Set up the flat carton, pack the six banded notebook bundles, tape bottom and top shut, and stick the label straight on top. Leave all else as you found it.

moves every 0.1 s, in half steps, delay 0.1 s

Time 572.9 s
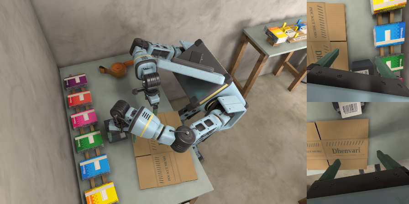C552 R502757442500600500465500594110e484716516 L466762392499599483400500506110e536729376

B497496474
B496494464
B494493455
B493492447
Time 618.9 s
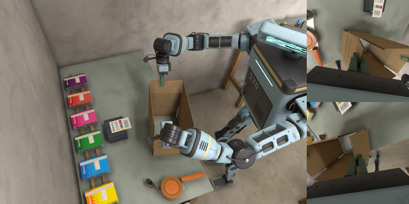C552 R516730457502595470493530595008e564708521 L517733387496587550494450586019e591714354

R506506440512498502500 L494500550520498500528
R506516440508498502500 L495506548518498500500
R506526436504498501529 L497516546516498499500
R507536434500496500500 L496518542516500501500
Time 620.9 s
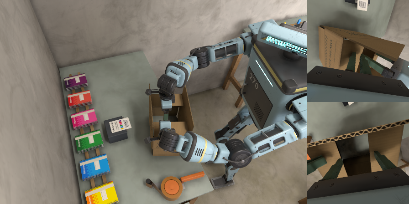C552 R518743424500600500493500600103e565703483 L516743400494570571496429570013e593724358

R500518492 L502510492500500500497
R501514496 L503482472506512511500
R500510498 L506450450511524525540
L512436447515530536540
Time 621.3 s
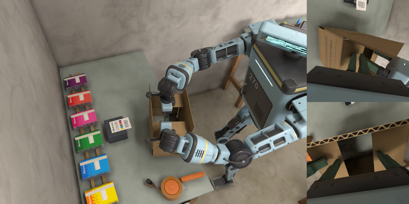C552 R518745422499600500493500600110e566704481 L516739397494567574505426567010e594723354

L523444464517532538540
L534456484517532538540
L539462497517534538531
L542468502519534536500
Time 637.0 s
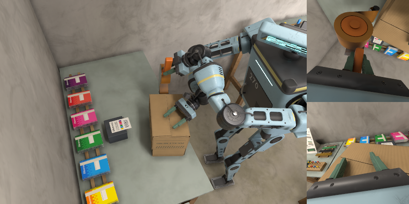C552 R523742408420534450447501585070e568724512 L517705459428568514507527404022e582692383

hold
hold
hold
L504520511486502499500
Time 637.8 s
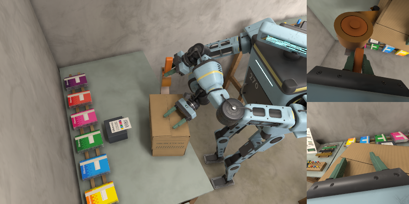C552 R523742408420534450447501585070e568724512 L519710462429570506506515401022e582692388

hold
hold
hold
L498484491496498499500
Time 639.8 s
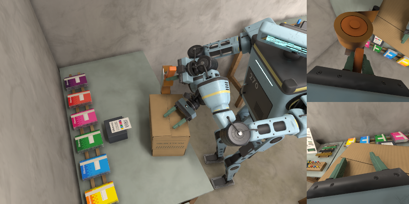C552 R523742408420534449447501584070e568724512 L520699444427563529505547412022e585699363

L500512467504500501500
L499514453502498500500
L500516437500498498500
L500518425500500498500
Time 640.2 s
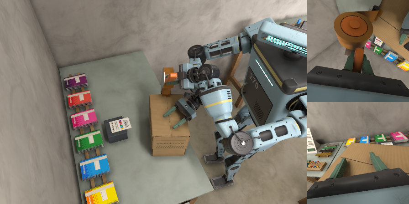C552 R523742408420534449447501585070e569724512 L520700438427559534504554416022e587703356

L501520421500500498500
L501518421500500498500
R502514502505502497480 L502518425498500498500
R529506506e498496502 L501516441496500499500
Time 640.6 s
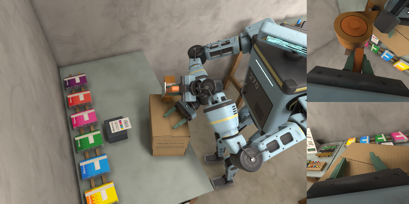C552 R523742408420534450447501585070e569724512 L521701420427556538505560420022e596708340

R557496511505498495500 L499514461
R555488533510492490500 L499512471
R537484552513488484500 L500510469
R521490557514486482500 L501512453
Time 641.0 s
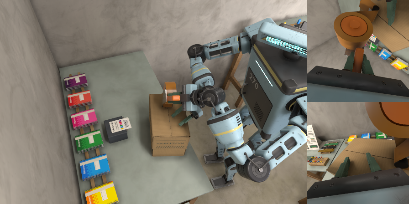C552 R534740413424540448444499583050e568721520 L522701412426555539504561421022e600709334

R515502548511486484500 L503514433
R509514528e503484535 L504514419494498497500
R502524509503498496500 L504516417
R498518500 L503516421494500499500
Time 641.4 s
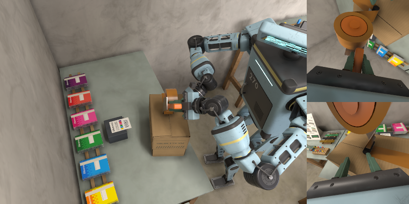C552 R537741421432550446437500578050e569718528 L523701398426555539505561421022e608709325

L503516423496500499500
L502518425498500498500
L502520427500500498500
L502520429500500498500
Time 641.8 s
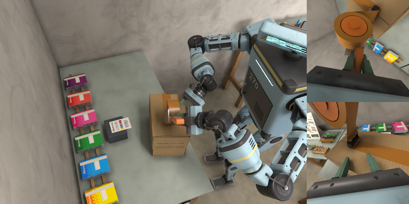C552 R537742421432549446437500578050e569718528 L524702383426553541504565424022e618710317

L502522429500500498500
L502522429500500498500
L501522431502500498500
L501526441506498499500
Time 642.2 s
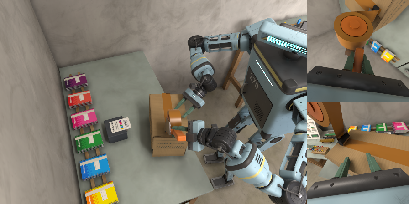C552 R537742421432549445437500578050e569718528 L524704370426550545504570428022e625711312

L502530449510498500500
L502532458510500500500
L500534457511500498500
L499536461511500498500
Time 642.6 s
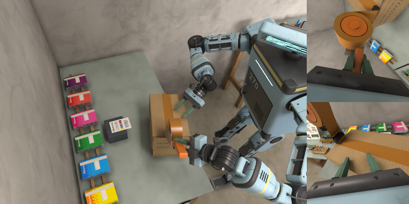C552 R537742421432549445437500578050e569718528 L525708358425542551503579439022e635714309

L500540467510500500500
L501542476510500500500
L499534484516500501500
L501528484520500502500
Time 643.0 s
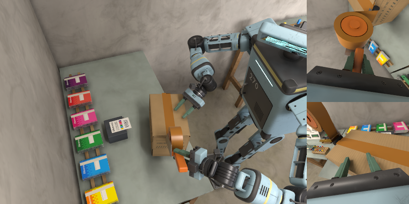C552 R537742421432549445437500578050e569718528 L525715352426539555504584446022e638717308

L503532486520500502500
L500530492518500501500
L499530496514500501500
L500528500512500500500
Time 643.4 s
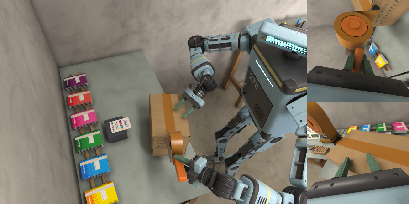C552 R537742421432549446437500578050e569718528 L525722348425530559502590457022e642723310

L502530502512500500500
L500534500512500500500
L499528504506500499500
L497496524486502497500
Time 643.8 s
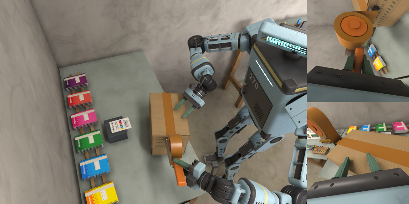C552 R537742421432549446437500578050e569718528 L525729348425527561502593462022e643728311

L495460544466502497500
L496442554456502497500
L497446555458500498500
L498456553460500498500
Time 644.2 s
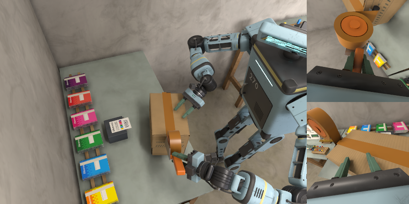C552 R537742421432549446438500578050e569718528 L525722357426544551504578438022e636717309

L496462552464502499500
L496466552466502497500
L496468550468500498500
L498480532482500500500
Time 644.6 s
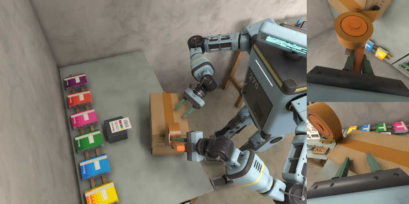C552 R537742421432549446438500578050e569718528 L524714367427559535505555417022e624712313

L499490514
hold
hold
L504496458514500501500
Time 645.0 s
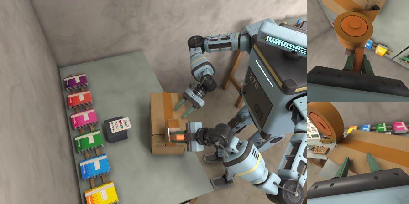C552 R537742421432549445437500578050e569718528 L524713370427561531505550414022e622711314

L506494416526500501500
L509494392536498501500
L508490396544498503500
L507486403550498504500
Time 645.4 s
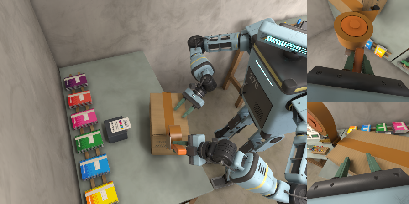C552 R537742421432549445437500578050e569718528 L526711353427553543505567426022e635712308

L507484412553496502500
L510494431553488498500
L514508448551480492500
L519526475544472482500
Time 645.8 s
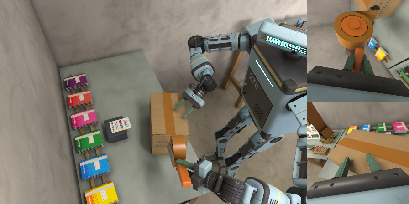C552 R537742421432549445437500578050e569718528 L527709336424533556508590457022e644715306

L523536496537466477500
L525542509534466472500
L524544511534466472500
L524544513534466472500
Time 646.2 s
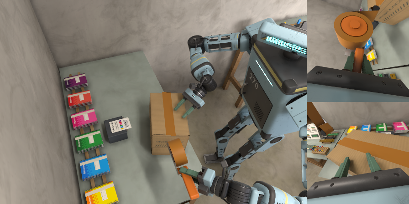C552 R537742421432549445437500578050e569718528 L531716335418533546529594483022e652713303

L526544513534468474500
L526542513534468474500
L526546511534466472500
L526546513536466472500
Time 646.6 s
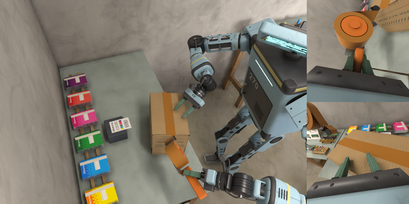C552 R537742421432549445437500578050e569718528 L537728337415543531550585519022e659708301

L526546513536466474500
L526546515536464474500
L524546515535462476500
L517548518534460480500e495524507
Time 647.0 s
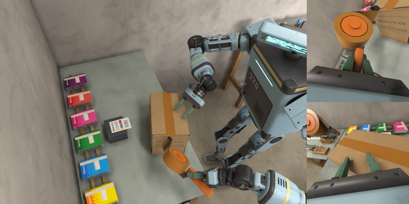C552 R537742421432549445437500578050e569718528 L543738340418554521556565552022e660710302

L511548518534458484500
L504546521533456490500
L502548523532454494500
L500548522531454496500
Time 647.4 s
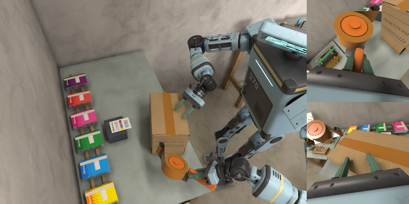C552 R537742421432549446437500578050e569718528 L545749343420560507539543581022e657721305

L500546520529456496500
L500546520529454496500
L498546522529454496500
L500548522527454495500
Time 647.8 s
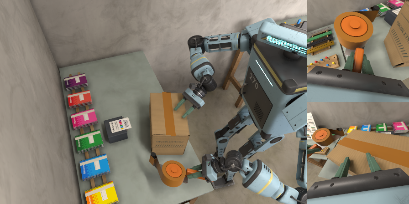C552 R537742421432549445437500578050e569718528 L545760348423564493509521597022e652737315

L502550523527454495500
L502564521525462495500
L501582516519470498500
L502596511510482500500e509538538
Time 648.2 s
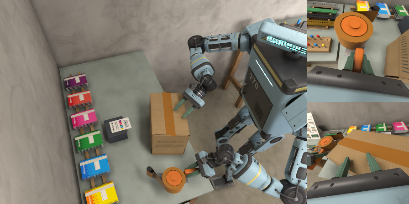C552 R537742421432549446438500578050e569718528 L545773352431570483478502598022e650750327

L503600505504494501500e515528527
L502582500e515520519
L502556500e509514516
L500534500e504508511
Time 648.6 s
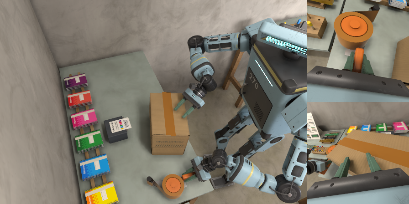C552 R537742421432549445437500578050e569718528 L545791353433572482472499596022e652755331

L500526500e502506509
L502514502e501504506
Le500502502
hold
